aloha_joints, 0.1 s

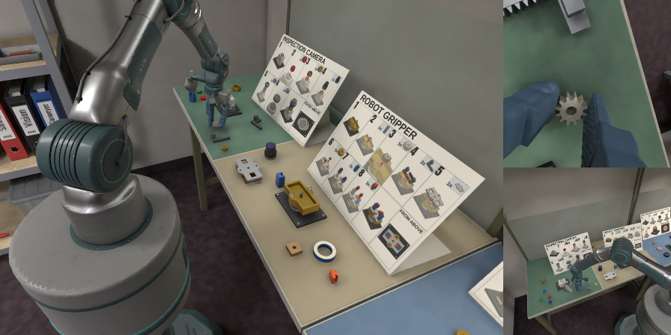R joints -48 55 84 11 41 -9, 432 495 26, -9 9 -99, -75 65 12, 27. Torso joints 255. Base. Camera 102 -575 706, 33 70 -63, 91 -42 0
[-0.841, 0.962, 1.461, 0.188, 0.719, -0.153, 0.30, 0.255, 0.000, 0.000, 0.000]

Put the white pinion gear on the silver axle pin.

[-0.842, 0.951, 1.469, 0.184, 0.717, -0.150, 0.27, 0.255, 0.000, 0.000, 0.000]
